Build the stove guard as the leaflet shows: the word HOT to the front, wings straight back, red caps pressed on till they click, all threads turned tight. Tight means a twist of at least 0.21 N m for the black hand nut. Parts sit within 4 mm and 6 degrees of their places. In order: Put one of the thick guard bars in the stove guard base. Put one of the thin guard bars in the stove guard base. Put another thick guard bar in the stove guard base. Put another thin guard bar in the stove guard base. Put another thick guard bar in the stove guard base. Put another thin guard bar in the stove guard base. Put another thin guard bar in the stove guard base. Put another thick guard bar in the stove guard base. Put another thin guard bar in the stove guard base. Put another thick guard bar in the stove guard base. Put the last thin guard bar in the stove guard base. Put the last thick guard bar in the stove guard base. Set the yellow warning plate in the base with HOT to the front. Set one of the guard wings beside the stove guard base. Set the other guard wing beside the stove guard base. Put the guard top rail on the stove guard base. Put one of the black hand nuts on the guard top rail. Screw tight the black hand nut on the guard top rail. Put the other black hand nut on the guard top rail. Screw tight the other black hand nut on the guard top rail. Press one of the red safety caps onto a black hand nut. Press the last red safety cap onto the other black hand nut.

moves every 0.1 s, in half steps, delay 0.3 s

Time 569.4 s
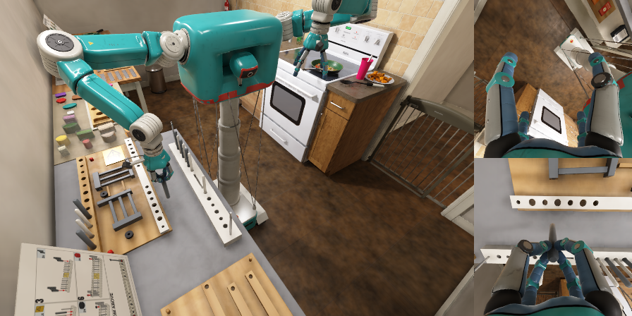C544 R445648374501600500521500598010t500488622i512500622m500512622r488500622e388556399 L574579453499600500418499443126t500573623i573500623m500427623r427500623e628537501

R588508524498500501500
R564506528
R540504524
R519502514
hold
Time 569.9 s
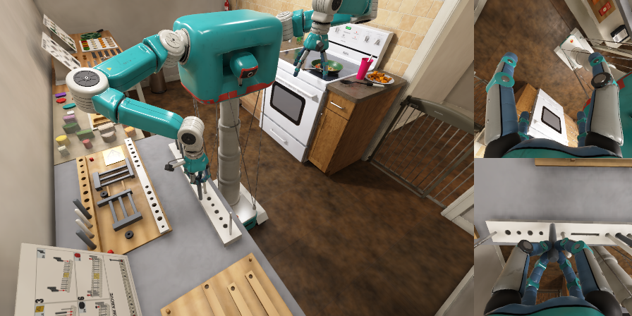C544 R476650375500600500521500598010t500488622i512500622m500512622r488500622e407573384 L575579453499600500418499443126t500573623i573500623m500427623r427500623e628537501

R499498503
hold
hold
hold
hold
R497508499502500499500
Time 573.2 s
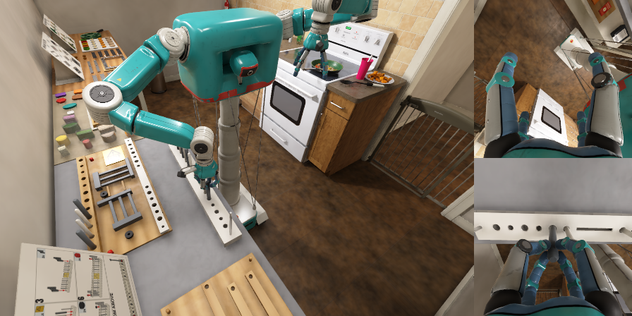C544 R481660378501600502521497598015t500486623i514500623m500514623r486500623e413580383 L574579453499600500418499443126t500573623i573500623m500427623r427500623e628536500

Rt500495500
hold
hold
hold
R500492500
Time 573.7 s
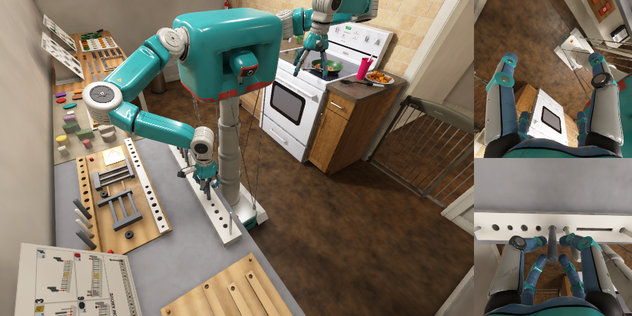C544 R481661379501600502521497598032t500477623i523500623m500523623r477500623e413580383 L574579453499600500418499443126t500573623i573500623m500427623r427500623e628536500

R500472500
R496452500
R484436498
R462432492
R422456479
R387486467501502502500
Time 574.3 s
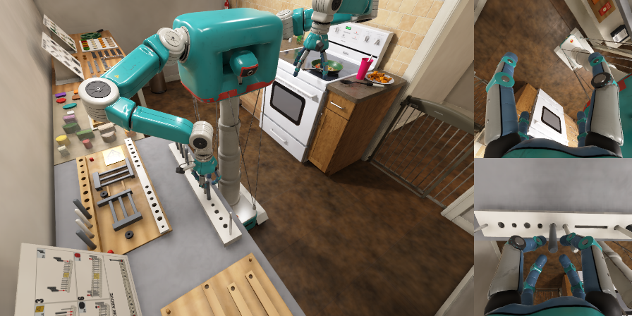C544 R480654378501600502521497598033t500477623i523500623m500523623r477500623e412577383 L575579453499600500418499443126t500573623i573500623m500427623r427500623e628536500

R372496463
R372496463498500501500
R374496464
R374496464
R374496462
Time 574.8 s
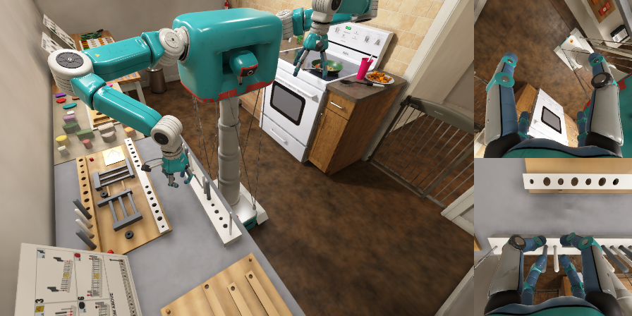C544 R454646370501600502522498598033t500477623i523500623m500523623r477500623e395563392 L574579453499600500418499443126t500573623i573500623m500427623r427500623e628536500

R372496463
R372496464
R372496464
R374496464499500503500
R376498463
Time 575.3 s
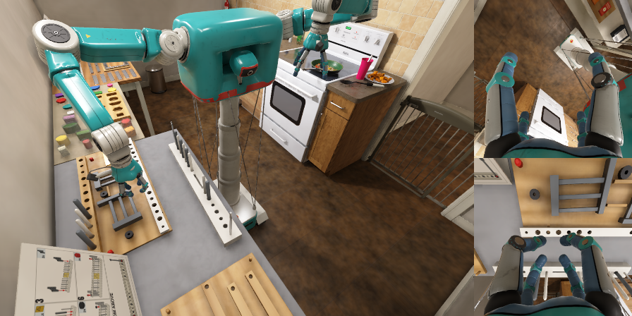C544 R423646360501600501522499598033t500477623i523500623m500523623r477500623e385549404 L574579453499600500418499443126t500573623i573500623m500427623r427500623e628536500

R381502463
R395508466
R426518474
R460522482
R484514492
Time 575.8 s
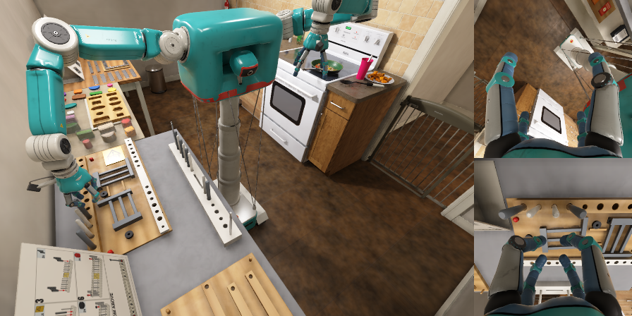C544 R386646348500600501523500597033t500477623i523500623m500523623r477500623e383548406 L574579453499600500418499443126t500573623i573500623m500427623r427500623e628536500

hold
hold
hold
hold
hold
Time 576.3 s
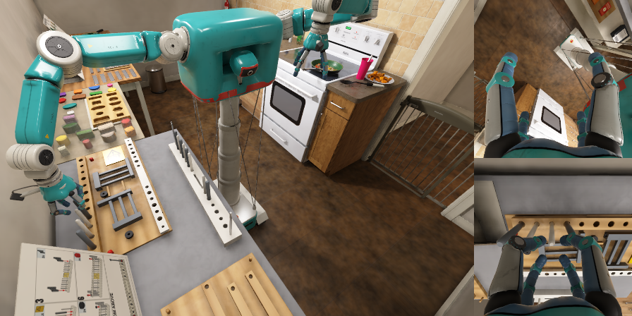C544 R378650345500600500522500597033t500477623i523500623m500523623r477500623e384555404 L574579453499600500418499443126t500573623i573500623m500427623r427500623e628536500

hold
R500514500t500504500i496500500m500496500r504500500
R499530498499498498500t500511500i489500500m500489500r511500500e508520488
R499538498m500489500
R501532497t500508500i491500500r509500500
R500518500t500503498i494500497m500493497r506500497
R498504501t500502500i497500500m500497500r502500500
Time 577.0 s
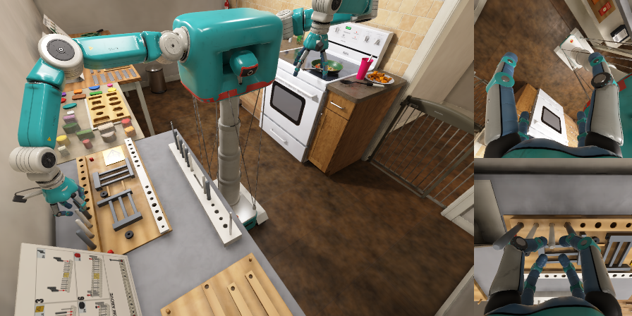C544 R378653345500600500522500598029t500479623i522500623m500522623r478500623e384557403 L574579453499600500418499443126t500573623i573500623m500427623r427500623e628536500

R499498503t500503499i495500498m500495498r504500498
Rt500508496i488500494m500488494r511500494
Rt500513493i481500489m500481488r519500489
Rt500513493i482500489m500481488r518500489
Rt500512493i482500489
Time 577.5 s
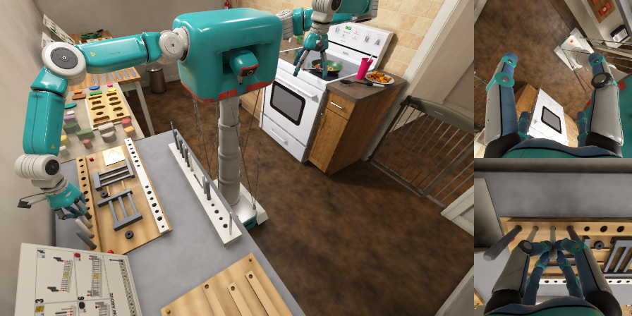C544 R378659344500600500522500598009t500489623i512500623m500512623r488500622e385561401 L574579453499600500418499443126t500573623i573500623m500427623r427500623e628536500

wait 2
R500476500
R500454500
R501438502
R510434509
R546454526
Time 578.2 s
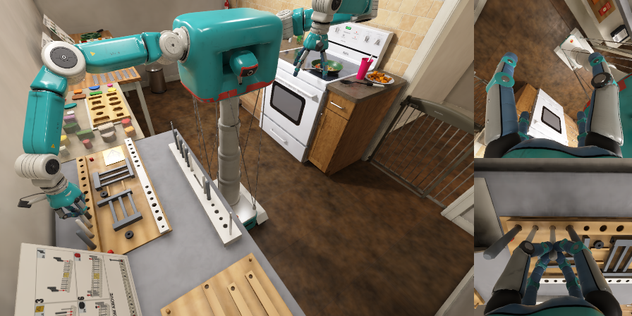C544 R378657344500600500522500598006t500490622i510500622m500510622r490500621e385559402 L574579453499600500418499443126t500573623i573500623m500427623r427500623e628536500

R584480545
R609496543
R620502532
R623504525
R625506519
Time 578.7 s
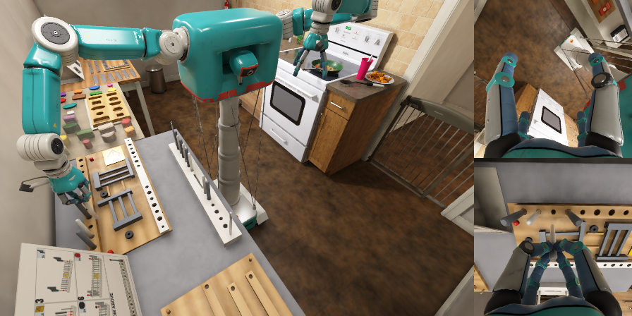C544 R388645350500600500521500598006t500490622i510500622m500510622r490500621e383547407 L574579453500600500418500443126t500573623i573500623m500427623r427500623e628536500

R625506519
R627504519
R624504517
R624506517
R624506517497502499500e551552451
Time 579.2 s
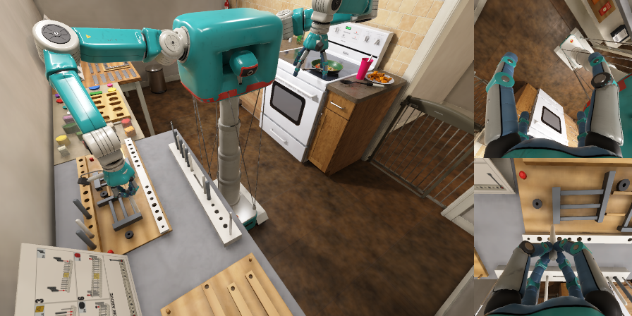C544 R419646356500600500521500598006t500490622i510500622m500510622r490500621e385550403 L574579453500600500418500443126t500573623i573500623m500427623r427500623e628536500

R625506519e561548449
R623504520e567554453
R618506522e573554457
R603506529
R586510535r516500491
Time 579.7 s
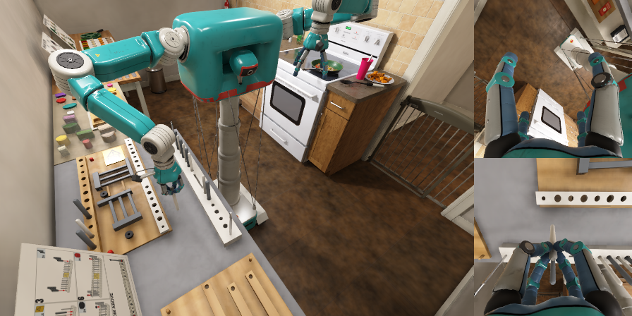C544 R457648362500600499522500598006t500490622i510500622m500510622r490500621e398564390 L574579453500600500418499443126t500573623i573500623m500427623r427500623e628536500

R563506532
R541504526
R520502516
hold
hold
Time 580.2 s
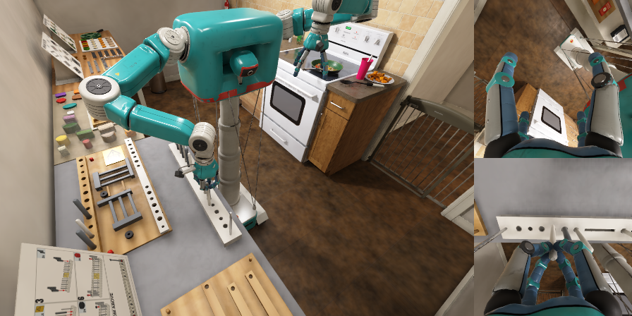C544 R483651370500600500522500598006t500490622i510500622m500510622r490500622e415576381 L575579453499600500418499443126t500573623i573500623m500427623r427500623e628536500

hold
hold
hold
hold
R497506499501500502500
R497516497503500501500
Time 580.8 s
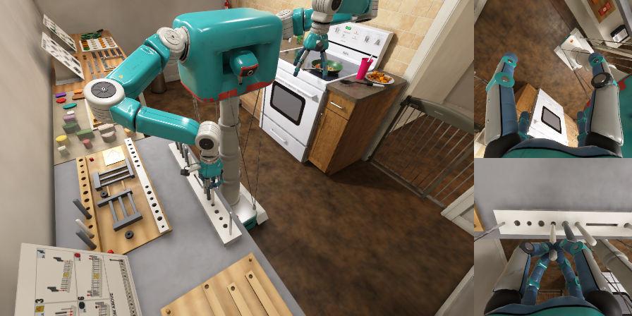C544 R486651371500600500522500598006t500490622i510500622m500510622r490500622e417577381 L574579453499600500418499443126t500573623i573500623m500427623r427500623e628536500

R497522499
R498524501
R499528503
R499526503
R499514503
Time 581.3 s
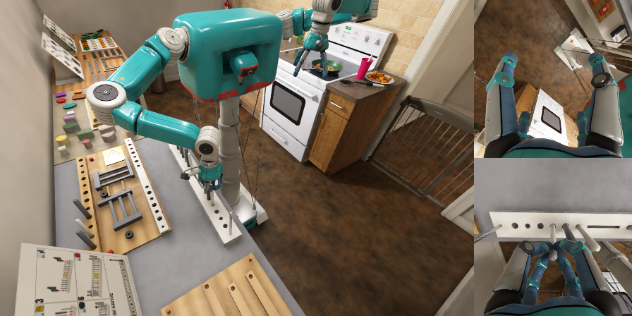C544 R485656371500600501522499598006t500490622i510500622m500510622r490500622e418579381 L574579453499600500418499443126t500573623i573500623m500427623r427500623e628536500

hold
R498500501
hold
Rt500509494i487500492m500486492r512500493
Rt500503498i495500498m500495498r504500498
Rt500499500i501500500m500501500r499500500
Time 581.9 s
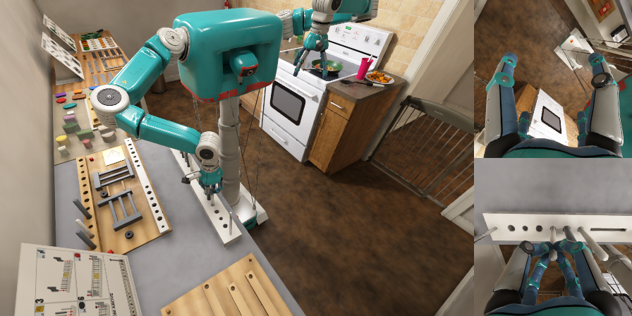C544 R486660371500600501522499598006t500490622i510500622m500510622r490500622e418582382 L574579453499600500418499443126t500573623i573500623m500427623r427500623e628536500

Rt500498500i502500500m500502500r498500500
Rt500497500i503500500m500503500r497500500
Rt500496500i504500500m500504500r496500500
Rt500490501i510500501m500510501r490500501
Rt500491501i510500501m500510501
Rt500493501r493500501
Rr496500500
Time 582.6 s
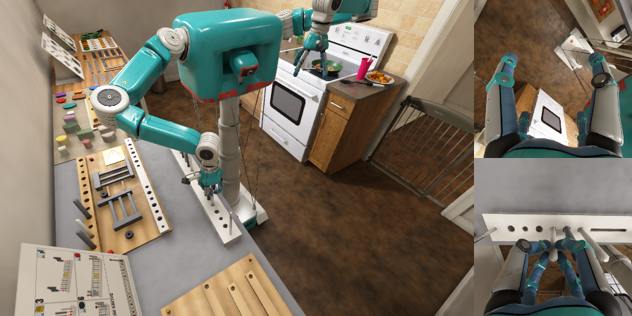C544 R485660371500600501522499598015t500485622i514500622m500514622r486500622e418582382 L574579453499600500418499443126t500573623i573500623m500427623r427500623e628536500

Ri502500500r498500500
hold
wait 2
R499494503
R501476502
R498456501
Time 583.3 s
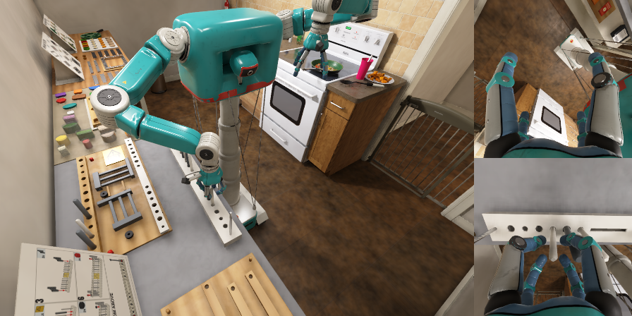C544 R485660371500600501522499598033t500477623i523500623m500523623r477500623e418582382 L574579453499600500418499443126t500573623i573500623m500427623r427500623e628536500

R487440499
R471432497
R432452492
R393482488
R375496487e415446546
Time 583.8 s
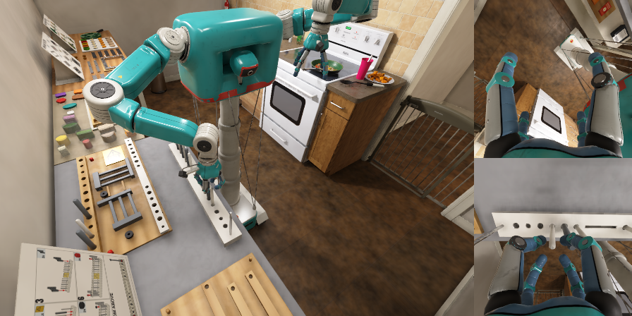C544 R484652371500600501522499598033t500477623i524500623m500523623r477500623e416577381 L575579453499600500418499443126t500573623i573500623m500427623r427500623e628536500

R373496486500498500500e425438549 Le500496500
R374496483
R375496485
R374496483
R375496485
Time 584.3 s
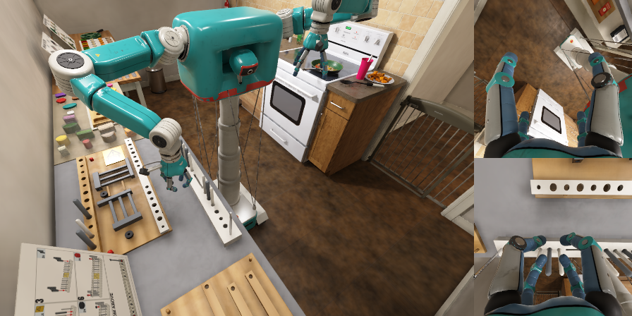C544 R454646367500600500521500598033t500477623i524500623m500523623r477500623e396563391 L574579453499600500418499443126t500573623i573500623m500427623r427500623e628535500

R375496485
R376496484
R376496484
R377496486
R375496485
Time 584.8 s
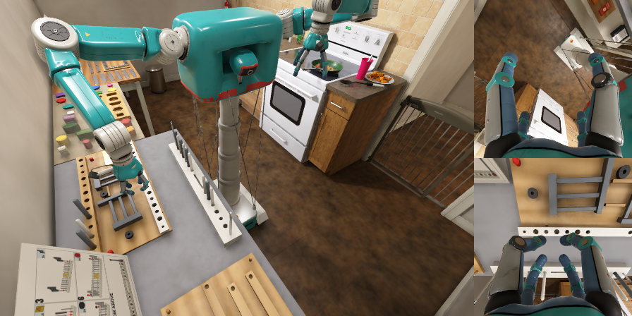C544 R420646362500600500521500598033t500477623i524500623m500523623r477500623e385548404 L574579453499600500418499443126t500573623i573500623m500427623r427500623e628536500

R376496484
R385502483
R399510481
R428518484
R462522486
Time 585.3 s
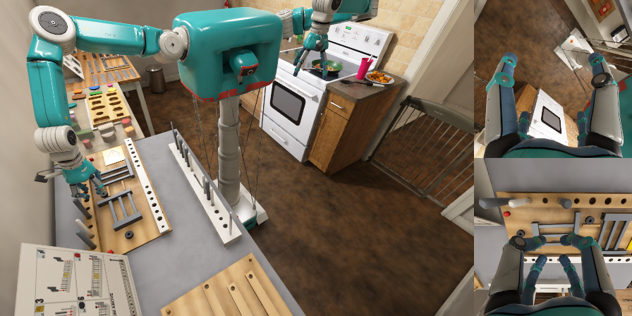C544 R386646357500600500522500598033t500477623i524500623m500523623r477500623e382542409 L574579453499600500418499443126t500573623i573500623m500427623r427500623e628536500

R484514494
hold
hold
R500498500
hold
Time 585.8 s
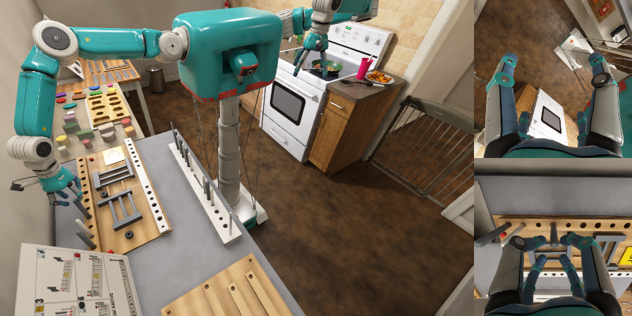C544 R372650353500600500521500598033t500477623i524500623m500523623r477500623e382549407 L574579453499600500418499443126t500573623i573500623m500427623r427500623e628536500

hold
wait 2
R500514504t500509500i492500500m500491500r508500500
R500532504t500512500i488500500m500488500r511500500
R500538504t500503499i496500499m500496499r503500499
R500532504t500507496i489500495m500488494r511500495
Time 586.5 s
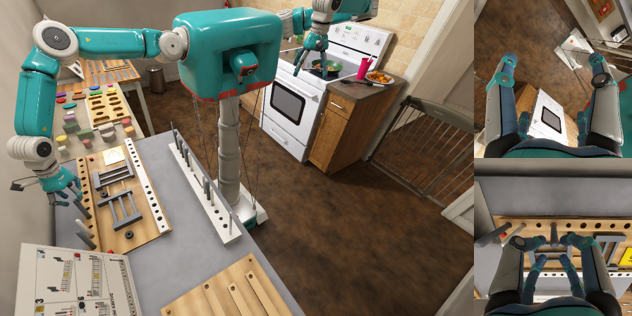C544 R372650353500600500521500598033t500477623i524500623m500523623r477500623e382549407 L574579453499600500418499443126t500573623i573500623m500427623r427500623e628536500

R500518504t500502500i497500500m500498500r503500500
R499504503t500506498i492500497m500492497r507500497
Rt500510495i486500493m500486493r513500494
Rt500514492i481500488m500480487r518500489
R500500500i482500489m500481488
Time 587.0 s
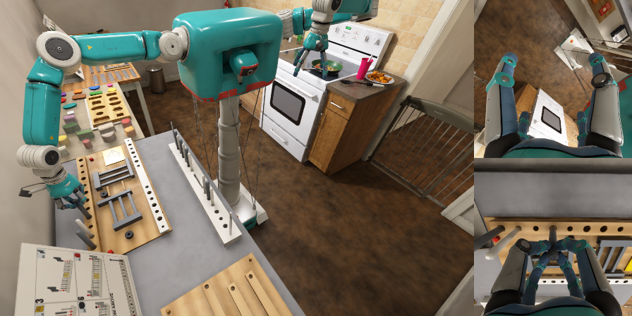C544 R372658353500600500522500598013t500486622i513500621m500513621r487500621e382555405 L574579453499600500418499443126t500573623i573500623m500427623r427500623e628536500

hold
Rm500482489
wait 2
R500476500
R501454502
R504436505
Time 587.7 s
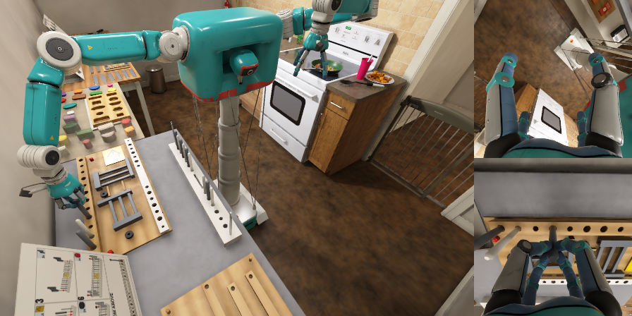C544 R372659353500600500522500598010t500488622i512500621m500512621r488500621e382555405 L574579453499600500418499443126t500573623i573500623m500427623r427500623e628536500

R518432512
R555454529
R598484542
R621498530
R630502511
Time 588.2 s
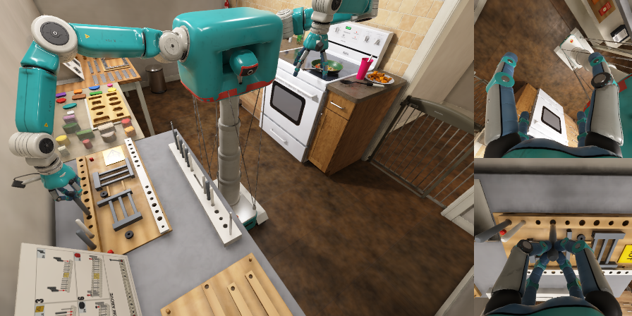C544 R374649354499600500521500598010t500488622i512500621m500512621r488500621e382545409 L574579453499600500418499443126t500573623i573500623m500427623r427500623e628536500

R632504499
R634504494
R634504494
R632504495e526554454
R632504495e539556447
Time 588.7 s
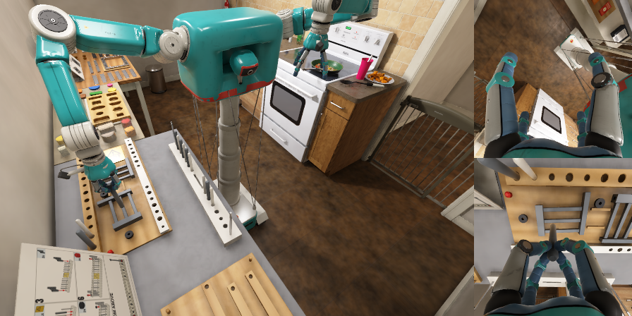C544 R406646361500600500521500598010t500488622i512500621m500512621r488500621e383543408 L574579453500600500418499443126t500573623i573500623m500427623r427500623e628536500

R636502493
R634502494
R633504497
R631504497
R627504499
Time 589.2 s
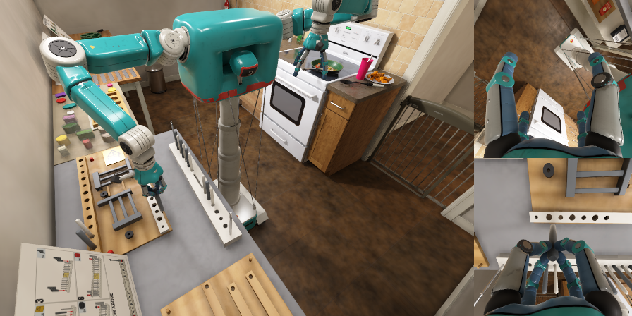C544 R444647359500600500521500598010t500488622i512500621m500512621r488500621e391559395 L574579453500600500418499443126t500573623i573500623m500427623r427500623e628536501

R616506512
R600506526497500499500
R572506528e553518482
R546504526
R522502517
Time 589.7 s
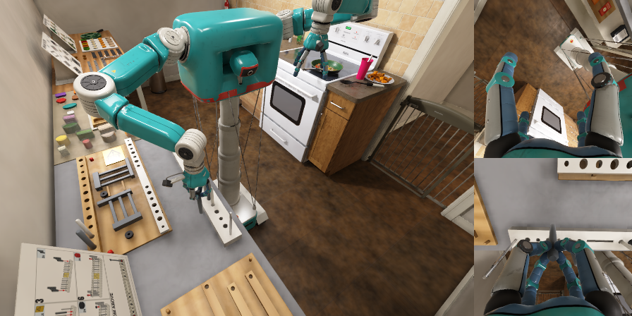C544 R479649359500600501521499598010t500488622i512500621m500512621r488500621e413574382 L575579453499600500418499443126t500573623i573500623m500427623r427500623e628536501

hold
hold
hold
Ri483501490r516501491
hold
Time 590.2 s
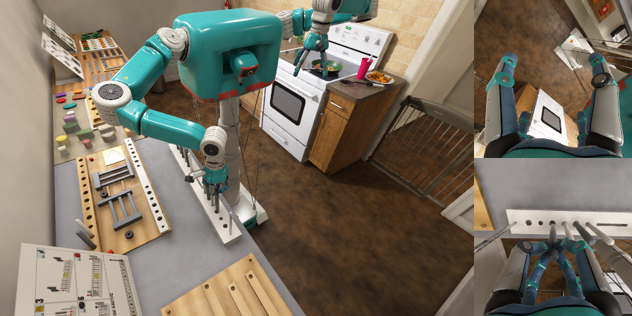C544 R490651364500600500521500598010t500488622i512500621m500512621r488500621e422578379 L575579453499600500418499443126t500573623i573500623m500427623r427500623e628536500

hold
R497506499
R496518495501500502500
R497524497
R498524501
R499526503
R499528503
